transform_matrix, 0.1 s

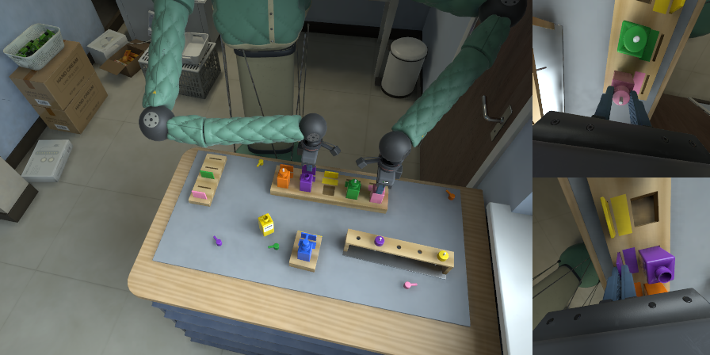R 567 185 83, 0 0 -100, 98 -20 0, 4. L 673 412 112, 0 0 -100, -98 22 0, 27. Base. Camera 1351 106 1159, -56 -6 -82, -3 100 -5
right matrix: 0.198 0.980 0.001 0.567 0.980 -0.198 -0.003 0.185 -0.003 0.002 -1.000 0.083; gripper: 0.004
left matrix: -0.222 -0.975 0.003 0.673 -0.975 0.222 -0.005 0.412 0.004 -0.004 -1.000 0.112; gripper: 0.027
base: 0.000 0.000 0.000

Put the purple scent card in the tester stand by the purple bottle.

right matrix: 0.198 0.980 0.001 0.566 0.980 -0.198 -0.004 0.185 -0.003 0.001 -1.000 0.078; gripper: 0.000
left matrix: -0.640 -0.768 -0.001 0.673 -0.768 0.640 0.002 0.413 0.000 0.002 -1.000 0.113; gripper: 0.019
